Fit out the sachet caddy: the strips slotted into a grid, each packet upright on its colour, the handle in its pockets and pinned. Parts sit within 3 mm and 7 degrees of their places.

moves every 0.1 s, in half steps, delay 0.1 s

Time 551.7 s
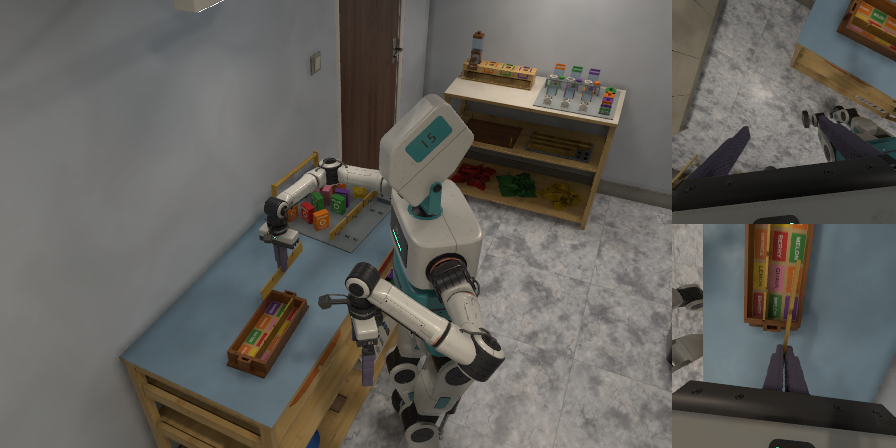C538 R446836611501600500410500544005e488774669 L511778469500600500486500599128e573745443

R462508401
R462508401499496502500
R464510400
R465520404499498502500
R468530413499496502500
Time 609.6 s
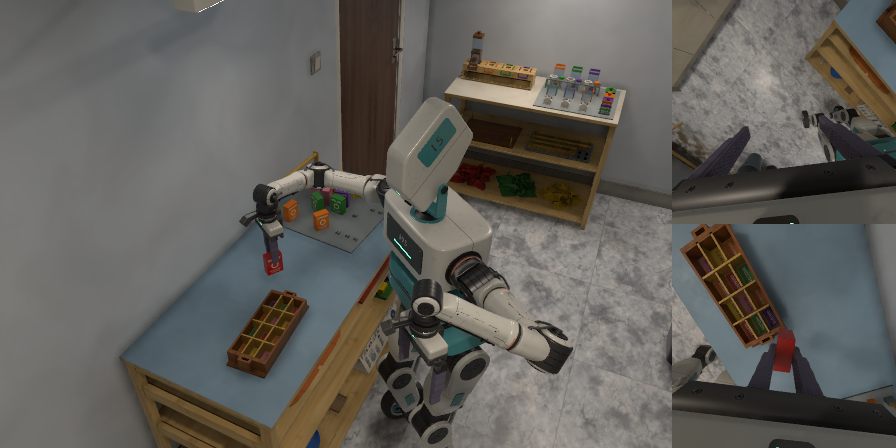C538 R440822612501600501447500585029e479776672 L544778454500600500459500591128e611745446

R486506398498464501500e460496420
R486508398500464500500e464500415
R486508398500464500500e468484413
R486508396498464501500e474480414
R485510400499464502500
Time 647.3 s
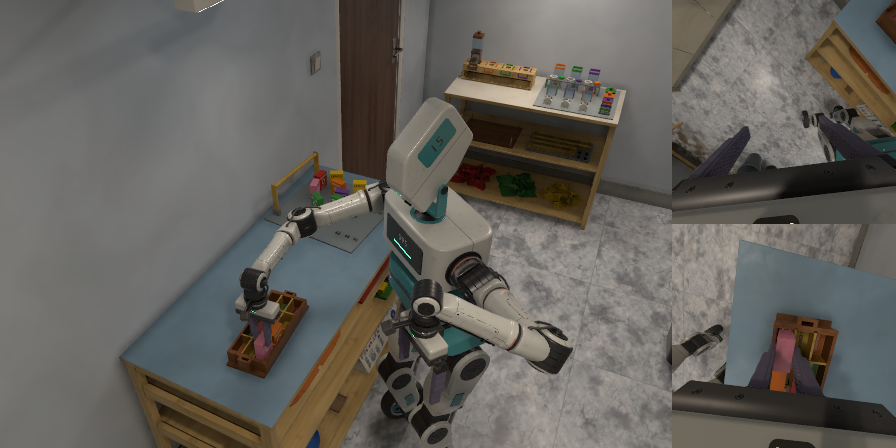C538 R437848542501600500408500540029e469781610 L544778454500600500459500591128e611745446

R500524500501500502506
R502516499
R502510499500500500500
hold
hold
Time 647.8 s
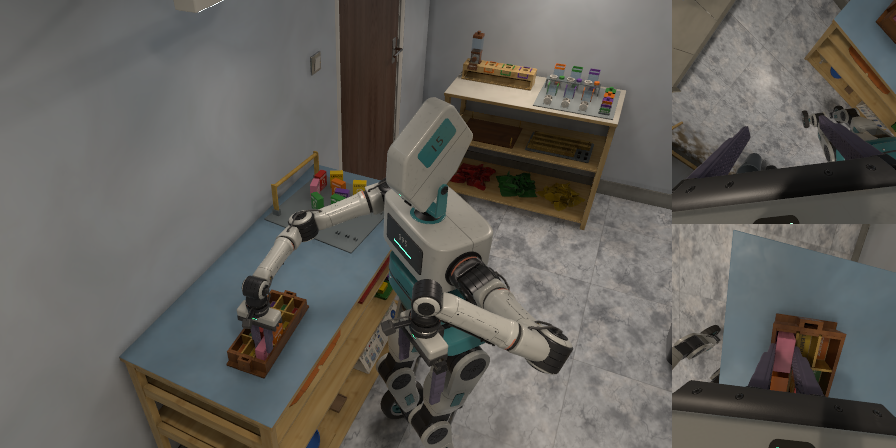C538 R437853542500600501408500540035e470783610 L544778454500600500459500591128e611745446

hold
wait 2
R500474500
R499448504
R502436522500504500500
R506440548500508500509
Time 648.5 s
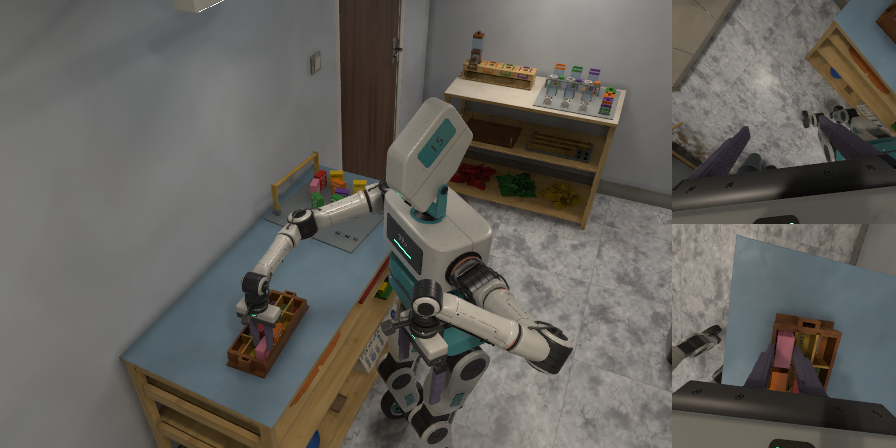C538 R437848543500600500408500540035e469781611 L544778454500600500459500591128e611745446

R508452577500510500500
R512470599499514498500
R513486609499516498500
R513494609501516498500
R516496610501516498500
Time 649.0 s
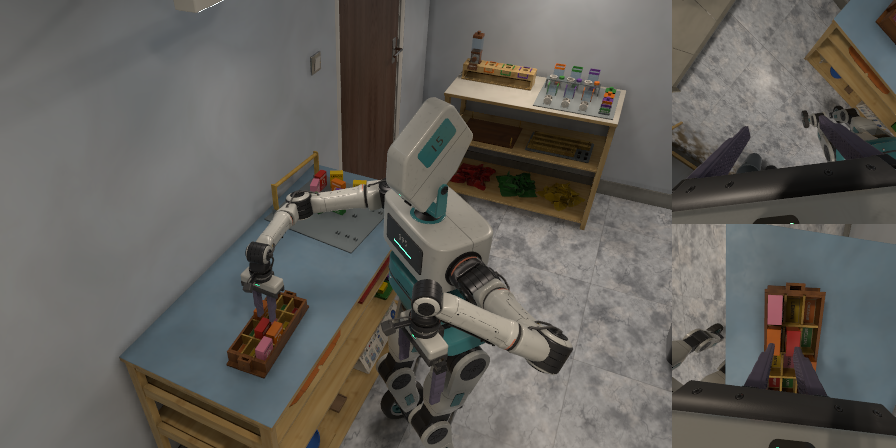C538 R439837564499600499413500550035e466778634 L544778454500600500459500591128e611745446

R516496610501516498500
R514496611501516498500
R514496611502516499500
R513496609502516499500
R515496608501516498500
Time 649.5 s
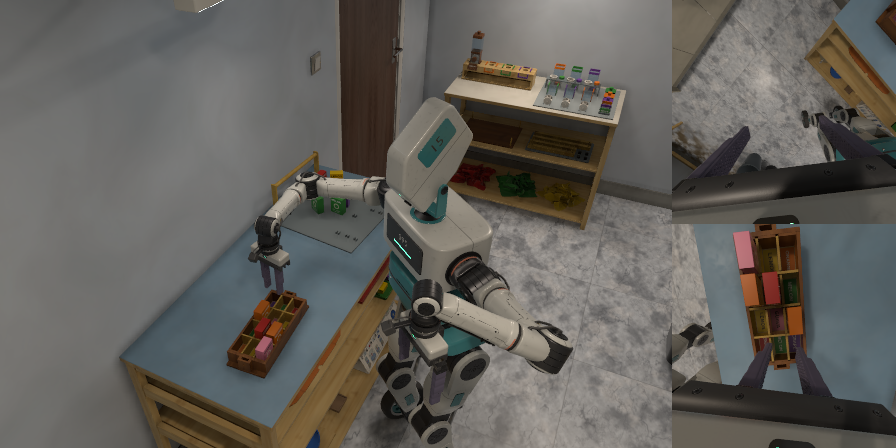C538 R443835594499600500422500562044e474777663 L544778454500600500459500591128e611745446

R518496609499516498500
R520496609500516500500
R523496606502516499500
R523496606502516499500
R525498605499516498500
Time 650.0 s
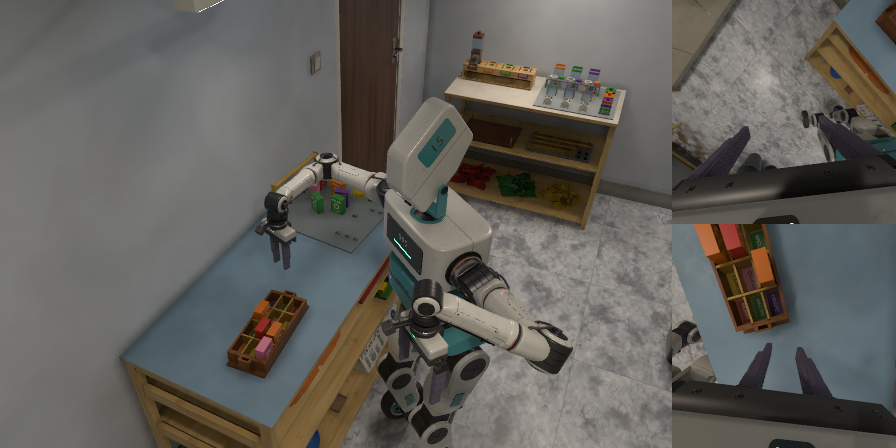C538 R448834624499600500432500574044e491772686 L544778454500600500459500591128e611745446

R527498607499516498500
R531498605502516499500
R533498605502516499500
R535500604502516499500
R537500604500516500500
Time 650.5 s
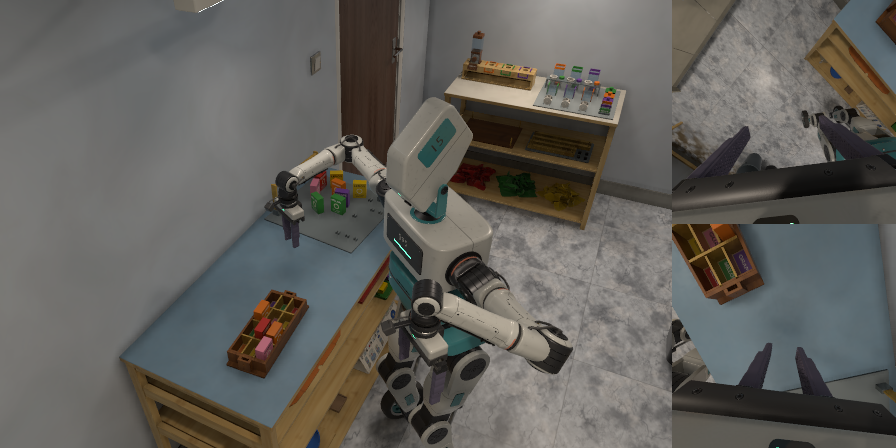C538 R455834654500600500444500583044e514763701 L544778454500600500459500591128e611745446

R539500603500518500500
R541500603501518498500e579474512
R542500600501516498500e573482508
R544502600500516500500
R548502598500516500500
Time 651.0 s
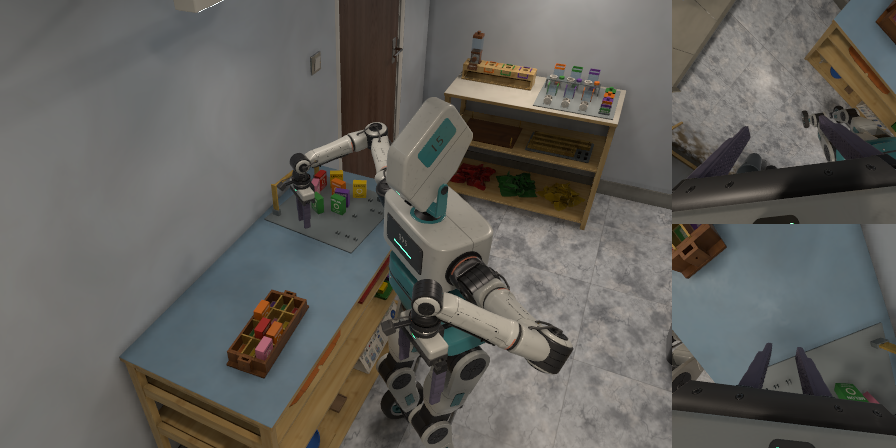C538 R467834685500600500460500592044e540753706 L544778454500600500459500591128e611745446

R550502598502516499500
R552504597502518499500
R554504597500518500500e552494493
R557504594500516500500e546498493
R557504594502516499500e538498493
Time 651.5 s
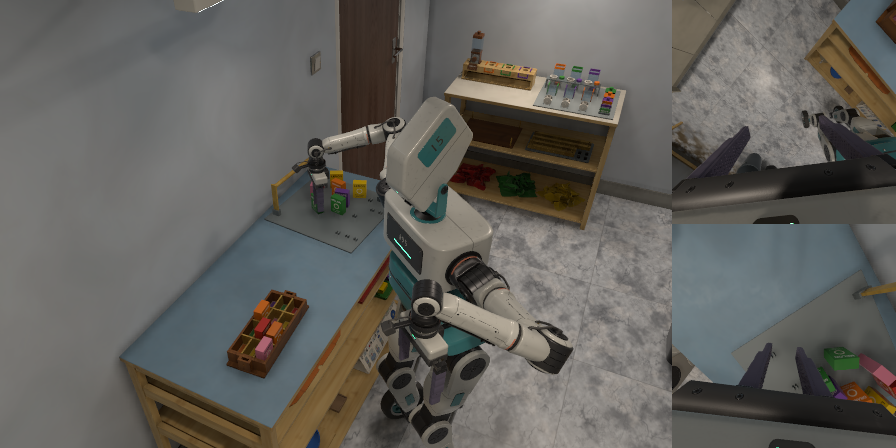C538 R480835709500600499474501597044e553750704 L544779454500600500459500591128e611745446

R558504591502516499500e534504494
R560504591502516499500
R562504590502516499500
R562506590500516500500
R562506590500516500500
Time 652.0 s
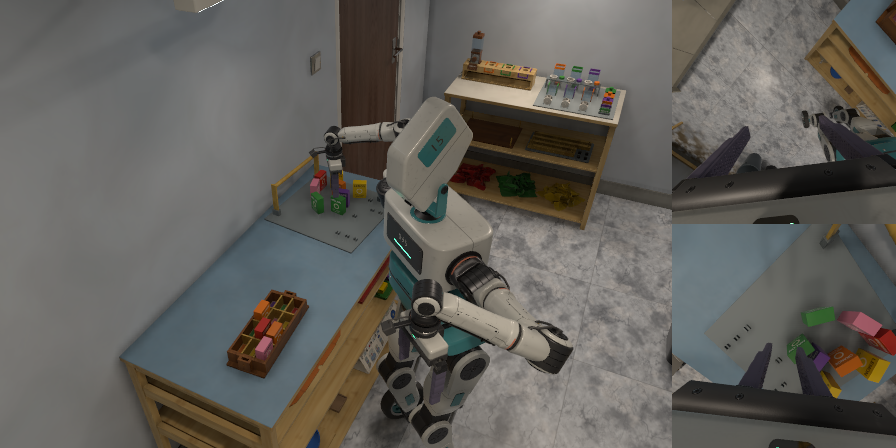C538 R496836735500600500489500599044e562751703 L544778454500600500459500591128e611745446

R563506592502516499500e501518504
R562506590502516499500e495524506
R562506588502516499500e486526508
R559510587502516499500
R555516582502516499500
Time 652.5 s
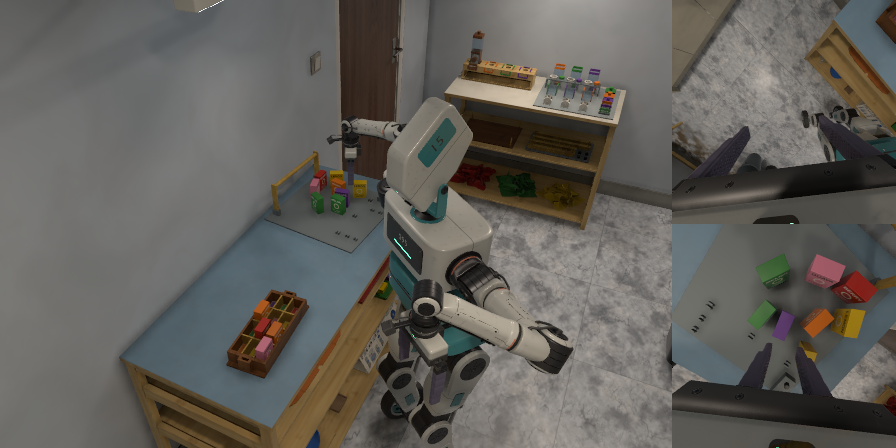C538 R515838762499600499506501600044e560758704 L544779454500600500459500591128e611745446

R537524556502510499500
R516526527
R503520510
R501510504
R500504500502502499500
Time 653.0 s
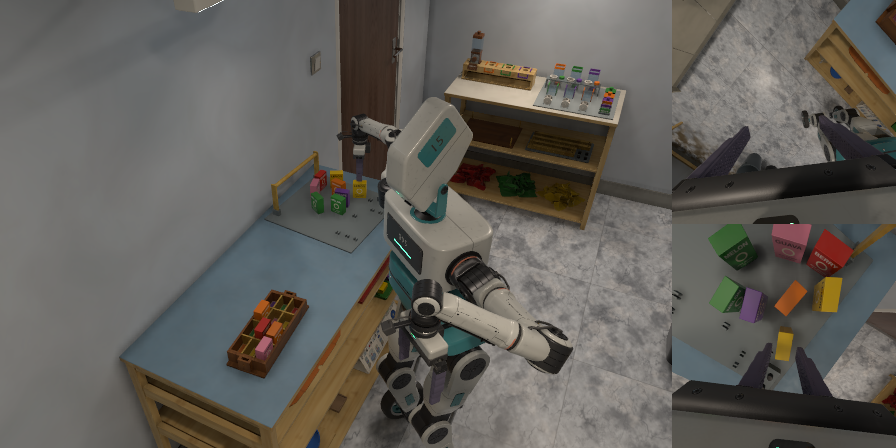C538 R522843772500600499512501599044e555763706 L544778454500600500459500591128e611745446

hold
R500500500
hold
R498502501
R499512498
R499524498500500500497
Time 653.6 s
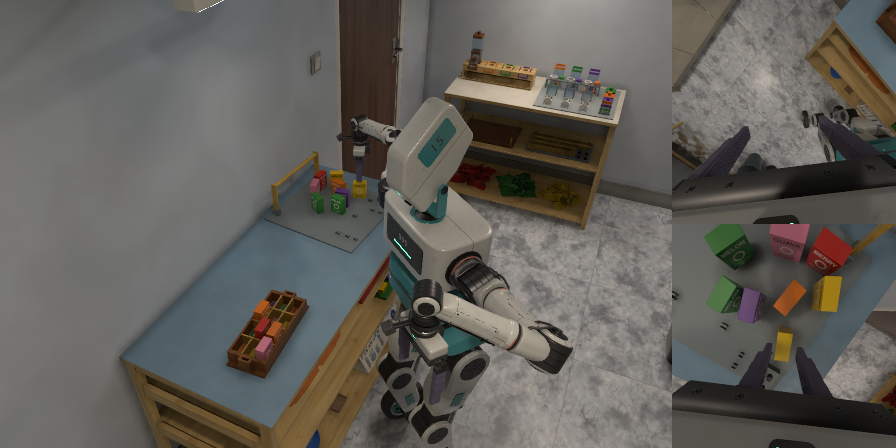C538 R522844772500600500513500599044e555763706 L544778454500600500459500591128e611745446

R500534500
R500538500
R500534500500500500497
R498526501
R498514499500500500497
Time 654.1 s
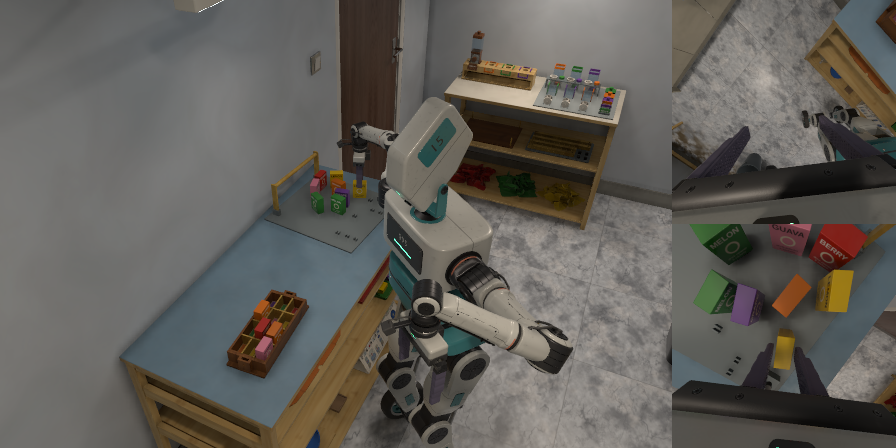C538 R522852772500600500513500599038e554767706 L544778454500600500459500591128e611745446

hold
R502500499
R502500501500500500497
hold
R498500501500500500497
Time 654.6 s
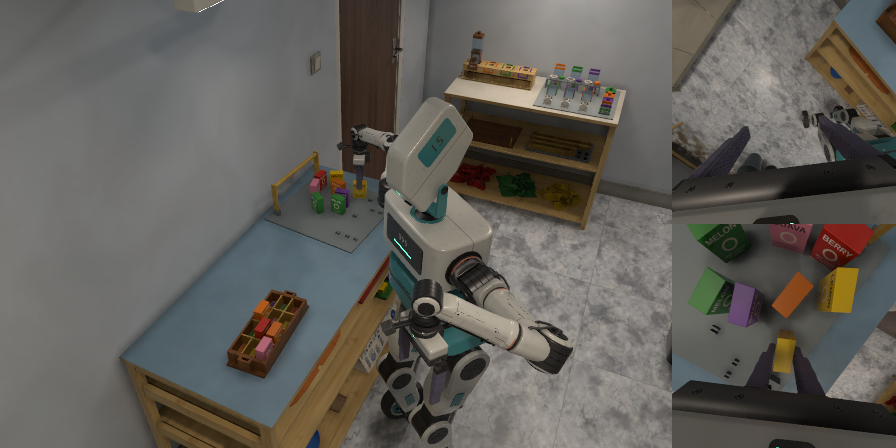C538 R522854772500600500513500599032e553768706 L544778454500600500459500591128e611745446

hold
R500500500500500500497
hold
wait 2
R500482500
R500462500
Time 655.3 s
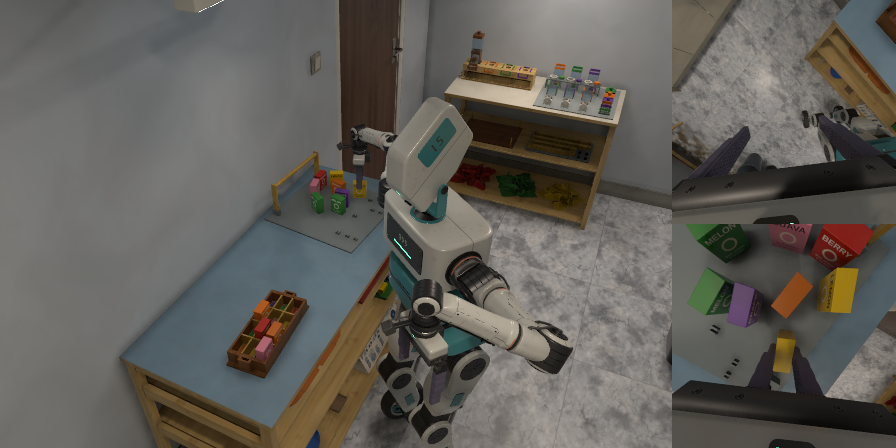C538 R522854772500600500513500599029e554768706 L544778454500600500459500591128e611745446

R499432496
R495410491
R484404475500496500500e525448493
R471412459500492500500
R457432438500488500500
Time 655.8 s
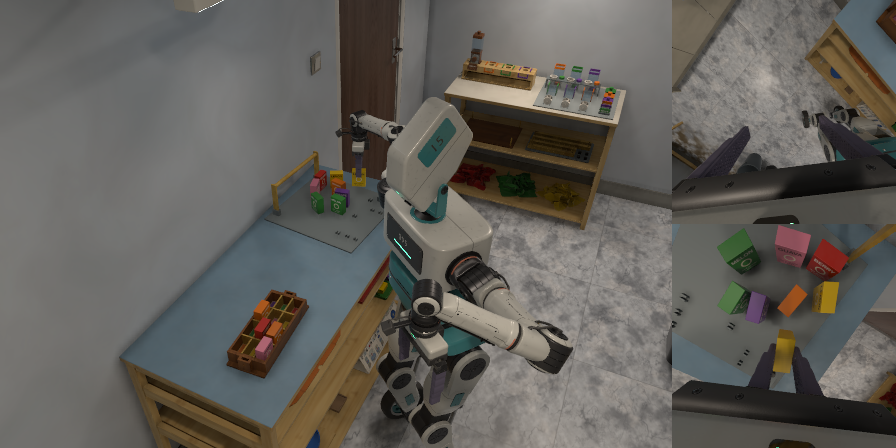C538 R519833768500600501511500599029e559754704 L544778454500600500459500591128e611745446

R446456422498486501500
R441478413498484501500
R438492412498484501500
R436496410498484501500e503490497
R438496410498484501500e496492499
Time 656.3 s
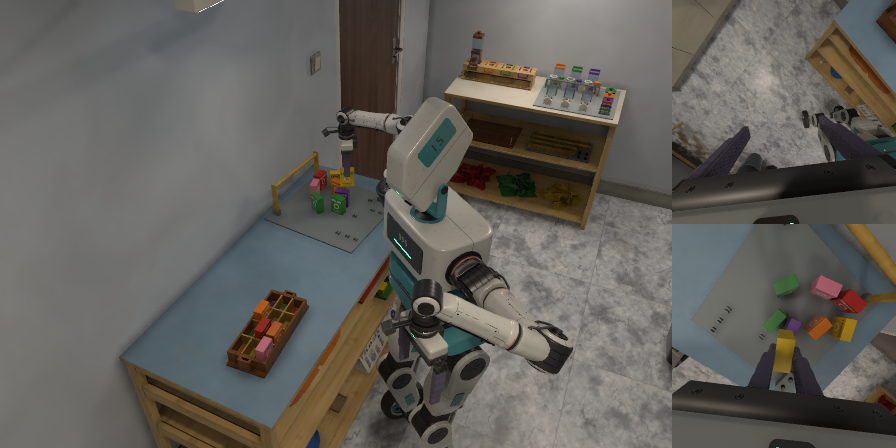C538 R506824749500600501498499600029e564747701 L544778454500600500459500591128e611745446

R438496410498484501500e488494501
R438494410498484501500e480496504
R438494410498484501500e474496505
R440496409498484501500e469498507
R442496409498484501500e465500508
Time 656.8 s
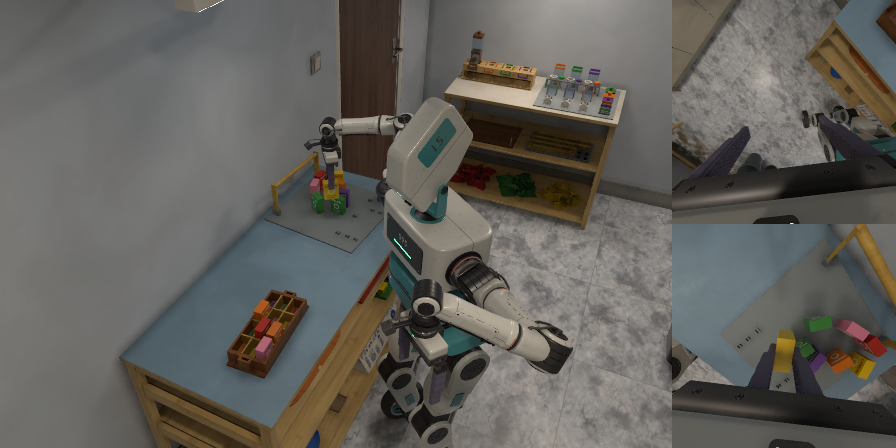C538 R489822724500600501483499599029e560745702 L544778454500600500459500591128e611745446

R444496408498484501500e459502508
R444496408498484501500e452506508
R445498406498482501500e450510508
R449498405500482500500e444514508
R449498405500484500500
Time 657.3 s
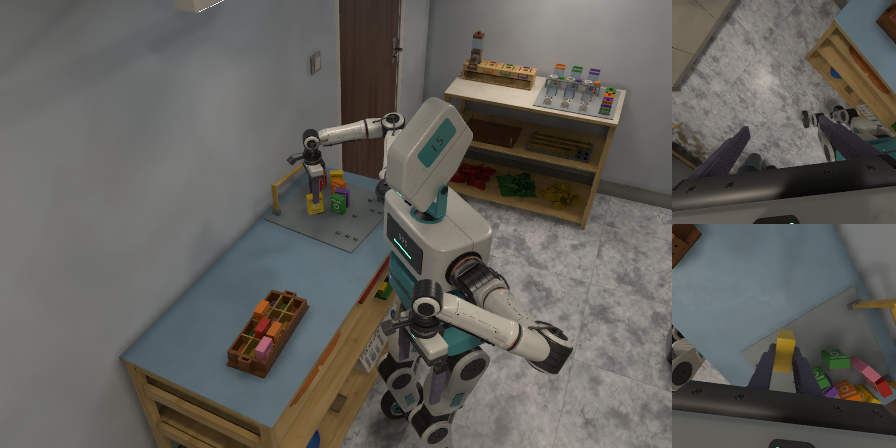C538 R472821695500600500466500594029e544746704 L544778454500600500459500591128e611745446

R450498402498484501500
R452498402498484501500
R455500403500484500500
R456500400500484500500
R456500400498484501500
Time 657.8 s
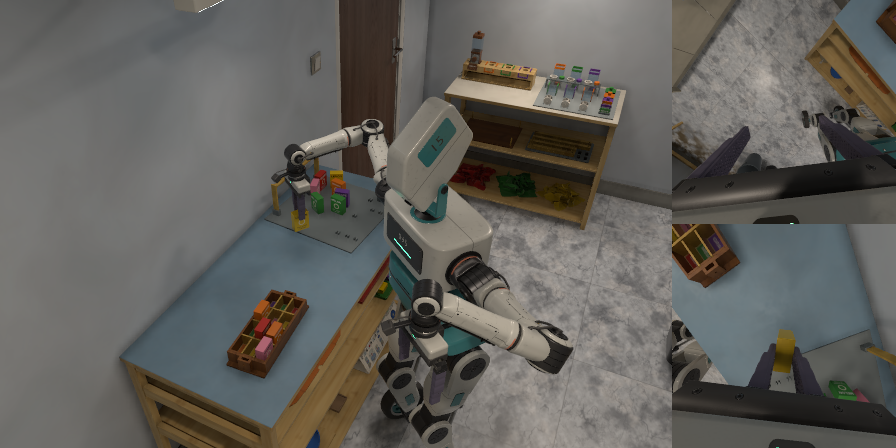C538 R460821671500600501453500588029e528752704 L544778454500600500459500591128e611745446

R458500400498482501500
R462502399498482501500
R464502398501484502500
R464502398501484502500
R466502398498484501500e416546433
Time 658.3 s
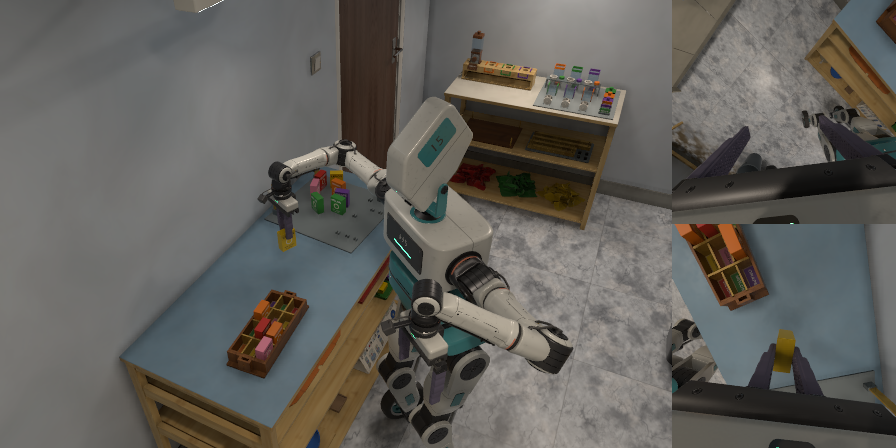C538 R449821643500600500440500580029e502769695 L544778454500600500459500591128e611745446

R467502395498484501500e422536427
R469502395500484500500e427522422
R473504393500484500500e436500425
R473504395498484501500e445490427
R475506395498482501500e451484425
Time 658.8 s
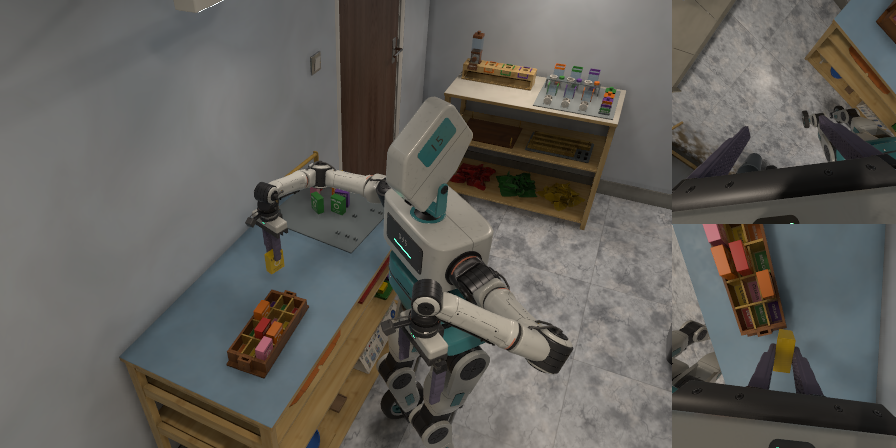C538 R440822611501600500427500568029e478776670 L544778454500600500459500591128e611745446

R477506394499482502500e455490417
R477504394501484502500e458494408
R477504394498484501500e466500406
R477504394498484501500
R479506394499484502500
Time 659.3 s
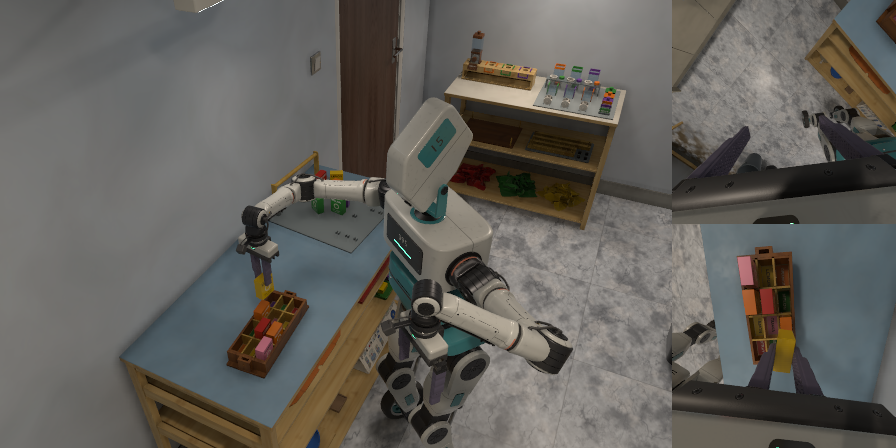C538 R434823585501600500418500557029e468774649 L544779454500600500459500591128e611745446

R479506394499484502500
R477506394498484501500
R478510396498484501500
R480516404499486502500
R485520436499490502500
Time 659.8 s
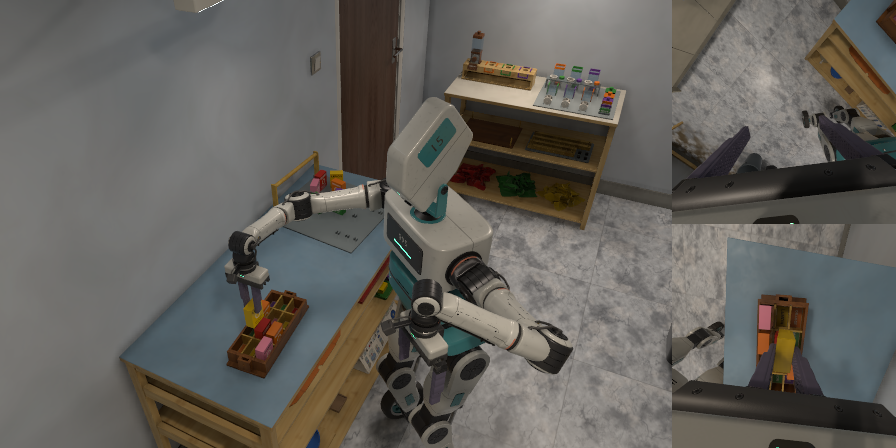C538 R429825556501600500410501544029e466772620 L544778454500600500459500591128e611745446

R492526467
R495522489
R498514499
R500508500
R500506500
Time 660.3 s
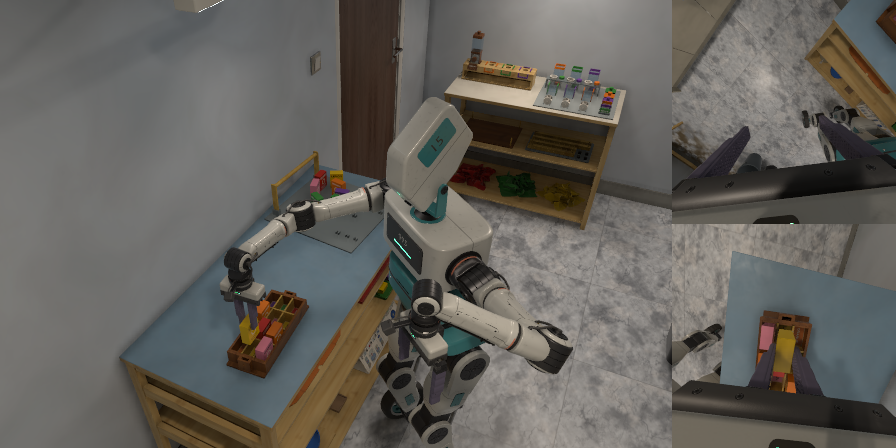C538 R427831547500600500408500540029e468772609 L544778454500600500459500591128e611745446

hold
hold
hold
R500510500
R499522502
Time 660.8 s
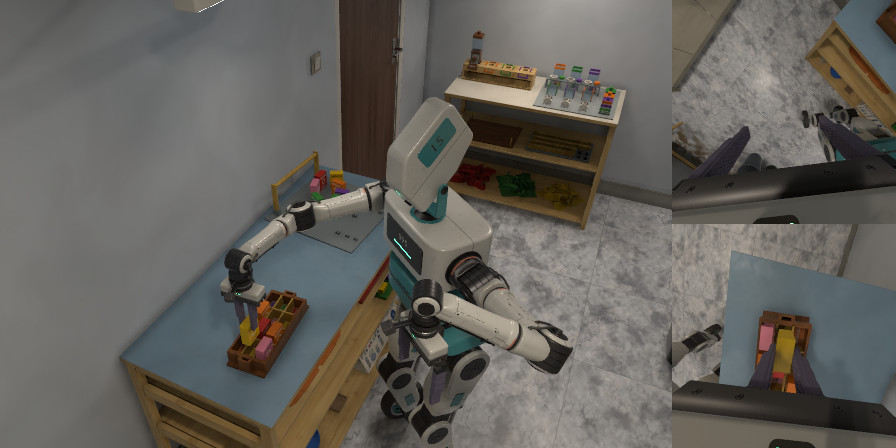C538 R427832546500600500408500540029e468773609 L544778454500600500459500591128e611745446

R499534502
R498544501
R500552500
R500552500
R500550500
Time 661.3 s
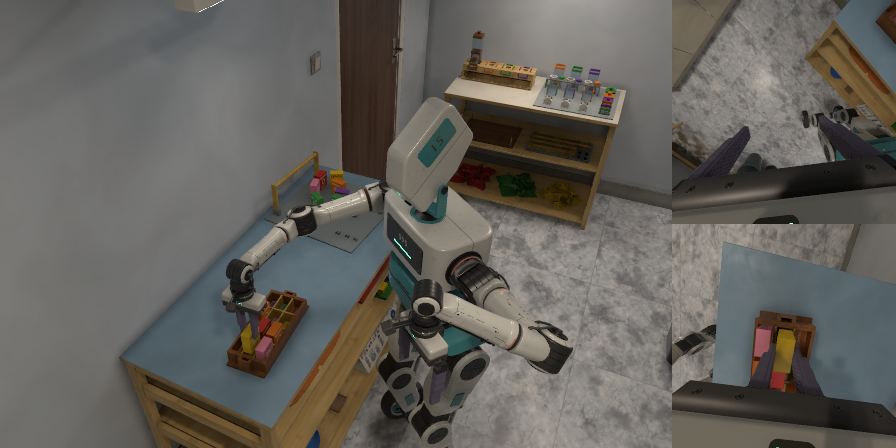C538 R427843547500600500408500540029e469777609 L544778454500600500459500591128e611745446

R500544500
R502534499
R502524499500500500504
R500516500
R498510501
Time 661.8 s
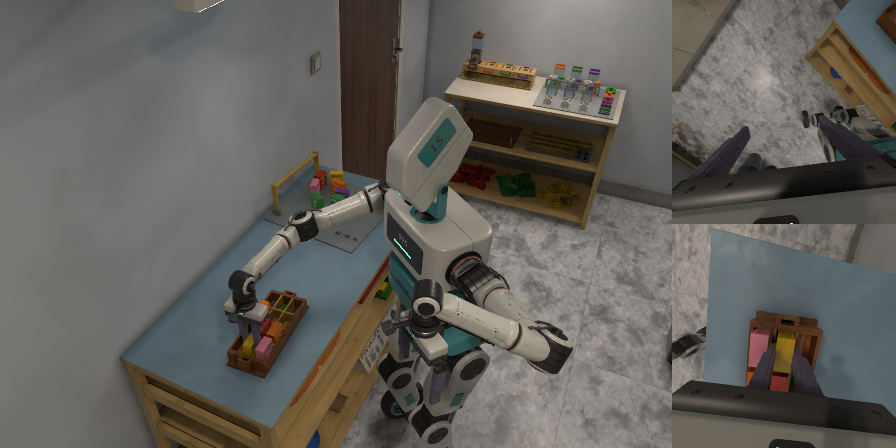C538 R427853547500600500408500540030e470782609 L544778454500600500459500591128e611745446

hold
hold
R500500500
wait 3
R500474500
R501446504
R504434520500496500500
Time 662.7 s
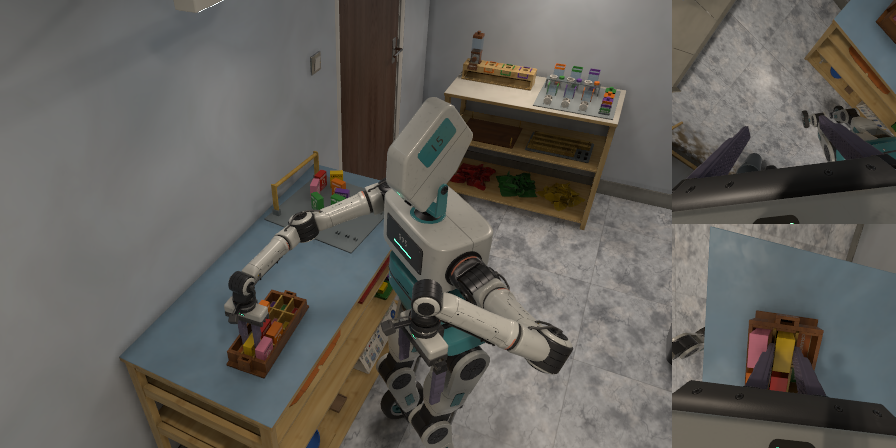C538 R427852547500600500408500540033e470782609 L544779454500600500459500591128e611745446

R509438543500492500511
R513452573500490500500
R517470593500488500500
R520484603501488498500
R521492606501486498500
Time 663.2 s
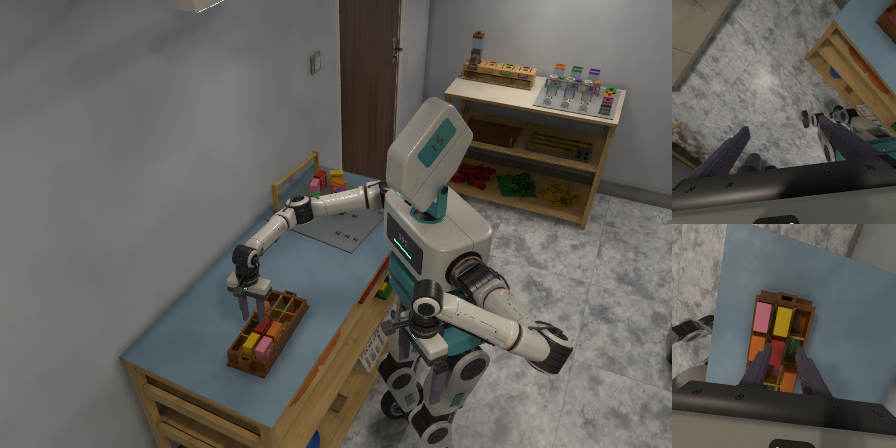C538 R430837564499600499405499532044e466778633 L544778454500600500459500591128e611745446

R521496606501486498500
R521496606501486498500
R521496606501486498500
R520496604501486498500
R520494604499486498500
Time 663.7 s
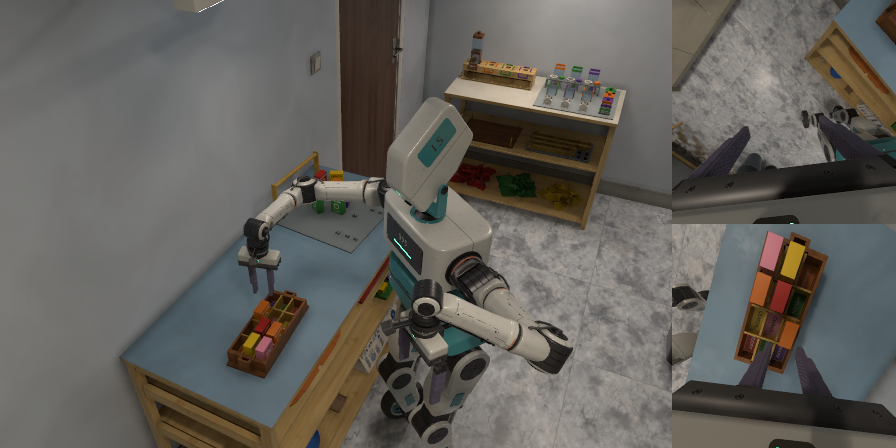C538 R435835591499600500402499520044e471777656 L544778454500600500459500591128e611745446

R520496604499486498500
R521496606502486499500
R522496604502486499500
R524498603501486498500
R524498603501486498500
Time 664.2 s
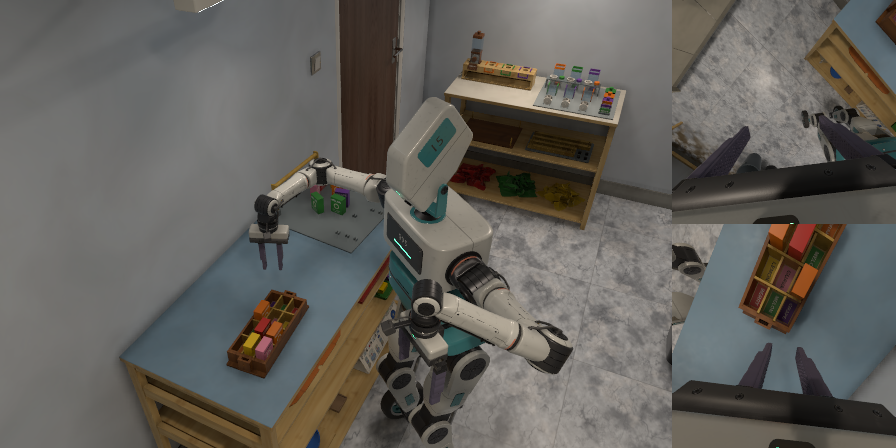C538 R441834622499600500400499506044e489773684 L544778454500600500459500591128e611745446

R525498605502486499500
R524498603500486500500
R524500603500486500500
R524500603500486500500
R527502605501486498500
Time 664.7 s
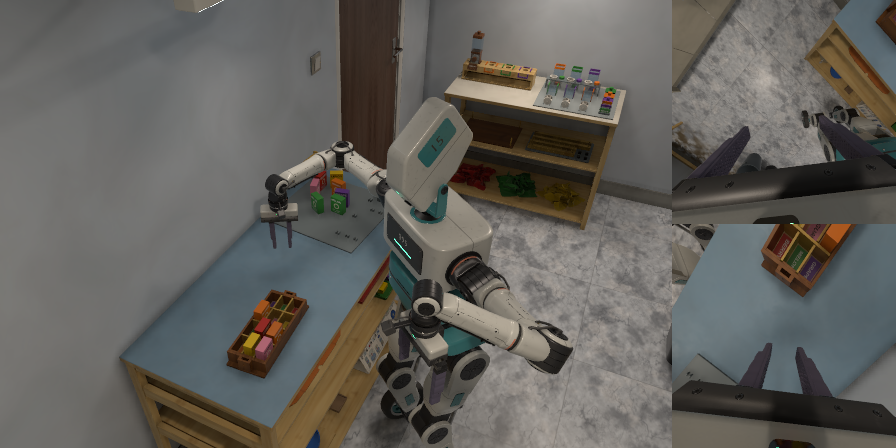C538 R447834651499600499400499492044e509765699 L544778454500600500459500591128e611745446

R529502604501486498500
R529502604500486500500
R528502602500486500500
R528502602502486499500e558480512
R528504602502486499500e553488509
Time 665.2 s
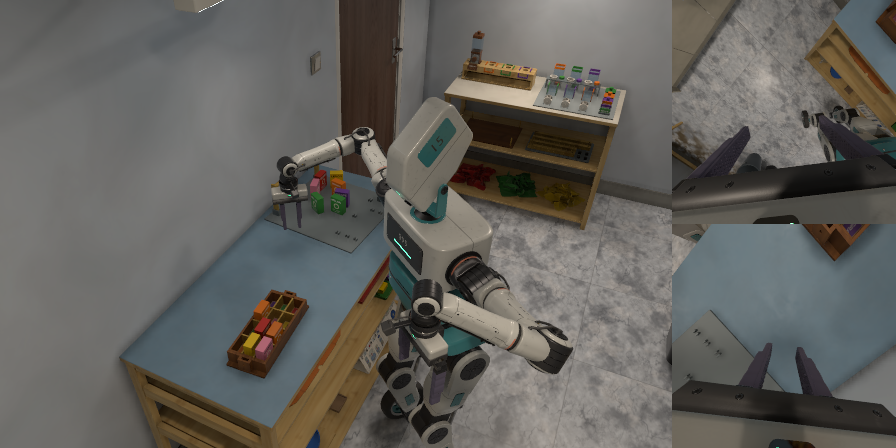C538 R454834677500600499402500480044e524758704 L544778454500600500459500591128e611745446

R530504602500486500500
R531506604500486500500
R531506604502486499500
R530506602502486499500
R532506601502486499500
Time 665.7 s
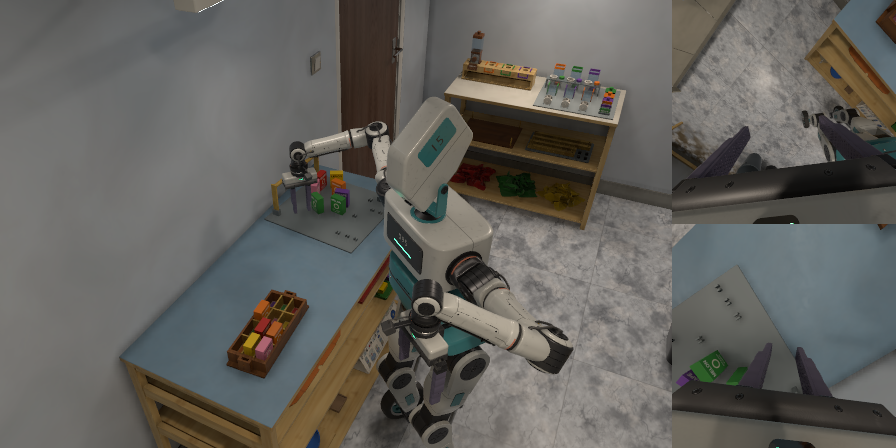C538 R462835706500600499406500467044e536754706 L544778454500600500459500591128e611745446

R532506601502484499500
R532506601500484500500e509510502
R530508602500486500500
R529514600502486499500
R529518590502488499500
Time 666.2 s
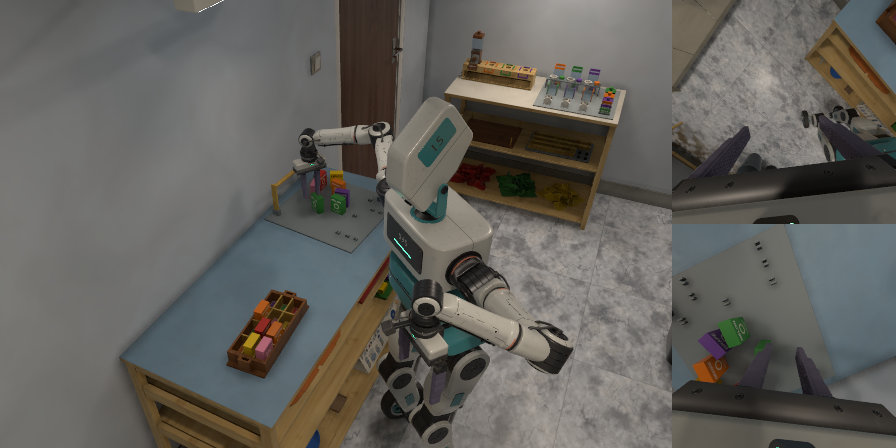C538 R471837734500600499411500455044e539756706 L544778454500600500459500591128e611745446

R518522559502492501500
R508526527502496501500
R502520508
R499510502
hold
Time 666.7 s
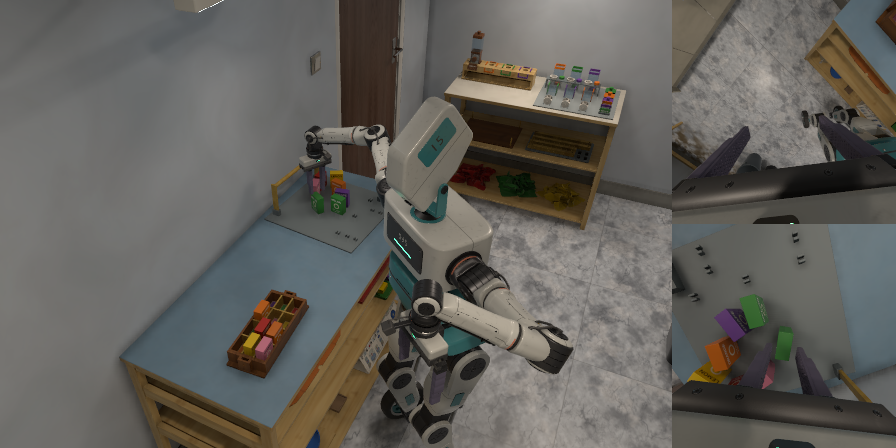C538 R475843747500600500414500449044e535758706 L544778454500600500459500591128e611745446

hold
hold
R500512500
R500524500500500500497
R499534498
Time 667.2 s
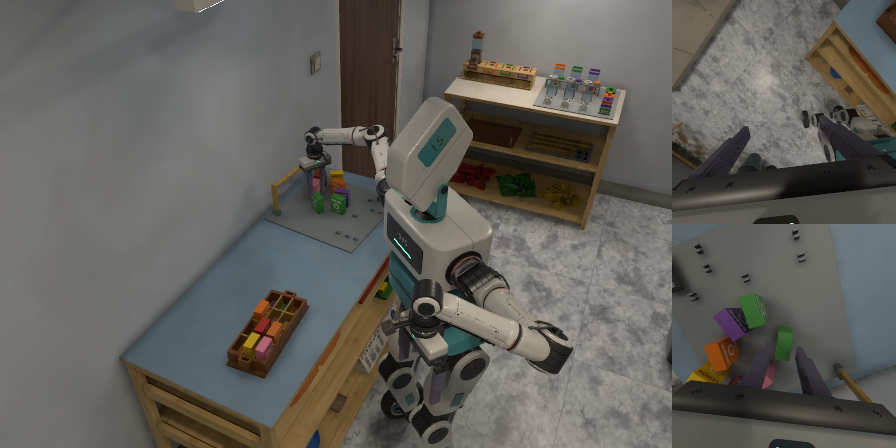C538 R475845747500600500414500449044e534759706 L544779454500600500459500591128e611745446

R499538498
R500536500500500500497
R500526500
R500514500500500500497
hold
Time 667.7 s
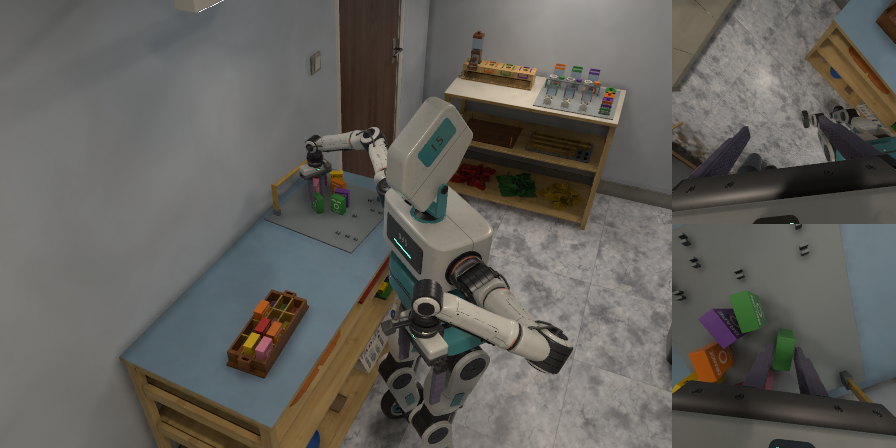C538 R475853747500600500414500449038e532761706 L544778454500600500459500591128e611745446

hold
R500500500500500500497
R500500500
R500500500500500500497
hold
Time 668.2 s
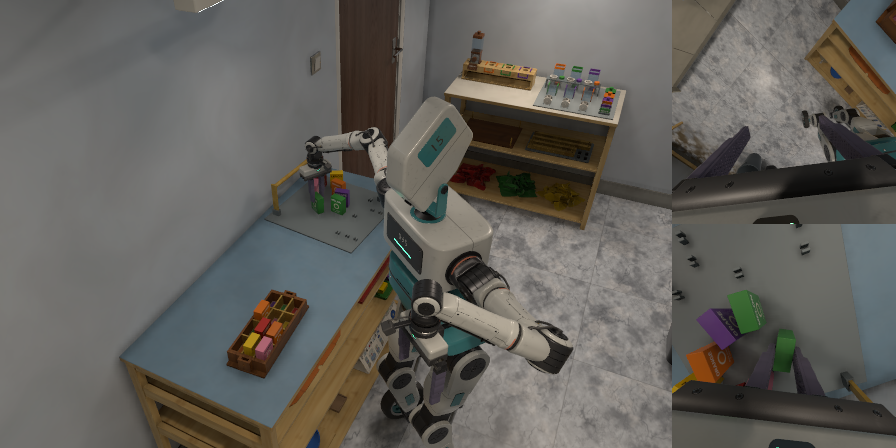C538 R475854747500600500414500449032e532761706 L544778454500600500459500591128e611745446

R500500500500500500497
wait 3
R500482500
R500460500e515496502
R499430498
R497408490500502500500
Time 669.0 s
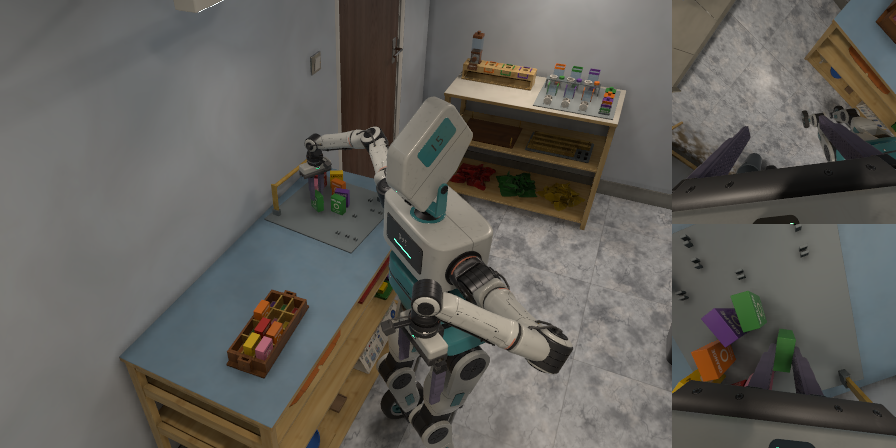C538 R475850747500600500414500449029e534760706 L544779454500600500459500591128e611745446

R493402471500506500500
R485410448500510500500
R478432425500514500500e520480498
R473456408499518498500e514488498
R470476398498520499500e504492499
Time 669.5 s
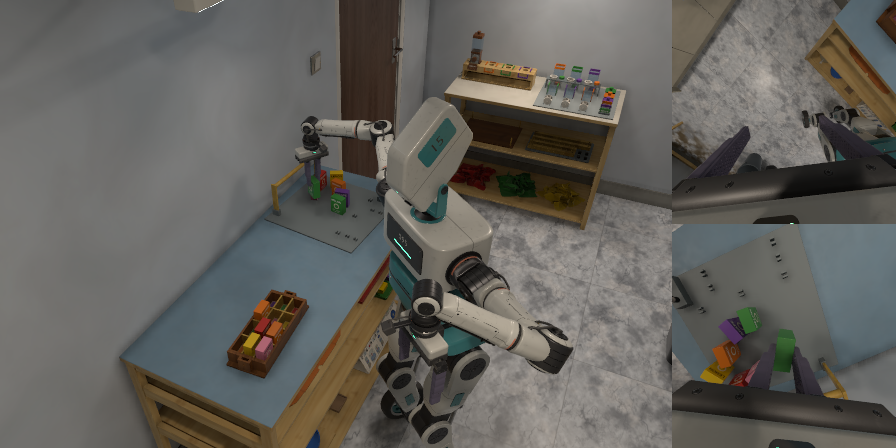C538 R471825734500600501410500457029e541753705 L544778454500600500459500591128e611745446

R469488395498520501500e498494499
R470492392498520501500e489498499
R472492391498520501500e481500499
R472494391498520501500e473504500
R472496391498520501500e466510499
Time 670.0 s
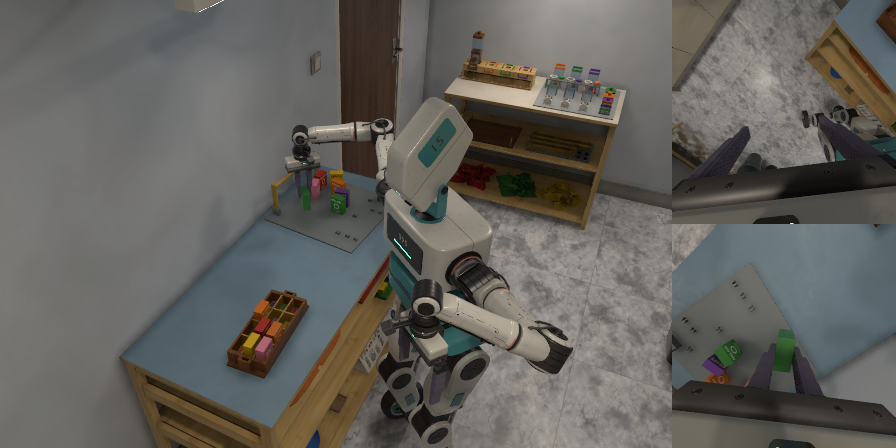C538 R464822708500600501404500473029e539752705 L544778454500600500459500591128e611745446

R475498393498520501500
R476498392498520501500
R476498392498520499500
R478498392498520499500
R480500391498520501500
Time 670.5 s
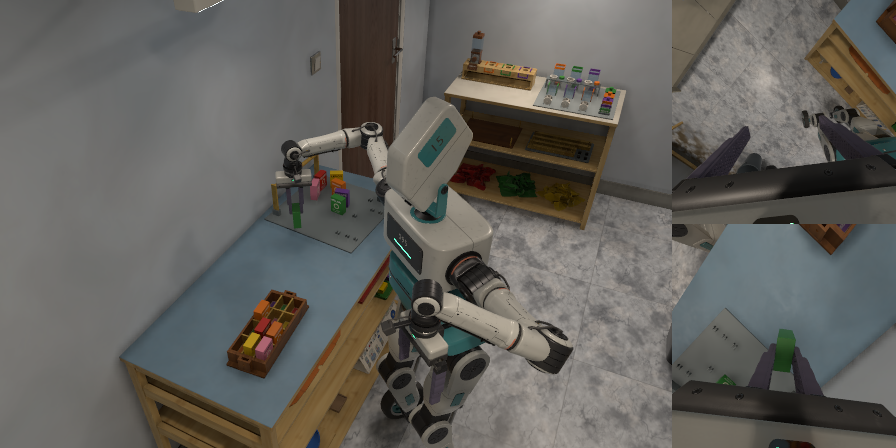C538 R456821675500600500400500493029e524756704 L544778454500600500459500591128e611745446

R482502391500520500500
R482504391500520500500
R484504390498518501500
R487504391498518501500
R489506391498520501500
